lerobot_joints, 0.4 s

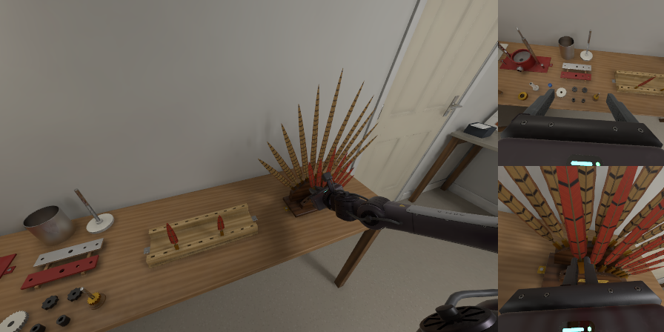R joints 17 91 -49 109 3 -28 -108, 565 -470 131, 86 -18 -48, 0 -94 34, 11. L joints 118 117 -79 138 -81 2 112, 387 418 327, 71 0 -70, 0 -100 0, 100. Torso joints 698. Base. Head -20 35. Camera 135 -30 646, 77 -28 -58, -34 -94 0
{"right_j1.pos": 17.4, "right_j2.pos": 90.7, "right_j3.pos": -48.8, "right_j4.pos": 108.6, "right_j5.pos": 2.6, "right_j6.pos": -28.3, "right_j7.pos": -107.6, "right_grip.pos": 10, "left_j1.pos": 117.5, "left_j2.pos": 117.1, "left_j3.pos": -78.8, "left_j4.pos": 138.1, "left_j5.pos": -80.9, "left_j6.pos": 1.8, "left_j7.pos": 112.2, "left_grip.pos": 91, "t1.pos": 697.7, "forward.pos": 0.0, "left.pos": 0.0, "turn_left.pos": 0.0, "pan.pos": -20.0, "tilt.pos": 35.4}

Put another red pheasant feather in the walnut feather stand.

{"right_j1.pos": 18.0, "right_j2.pos": 86.4, "right_j3.pos": -48.2, "right_j4.pos": 104.3, "right_j5.pos": 2.0, "right_j6.pos": -27.3, "right_j7.pos": -110.4, "right_grip.pos": 7, "left_j1.pos": 117.6, "left_j2.pos": 117.2, "left_j3.pos": -78.8, "left_j4.pos": 138.2, "left_j5.pos": -81.0, "left_j6.pos": 1.9, "left_j7.pos": 112.2, "left_grip.pos": 91, "t1.pos": 697.8, "forward.pos": 0.0, "left.pos": -0.1, "turn_left.pos": 0.0, "pan.pos": -20.0, "tilt.pos": 35.4}
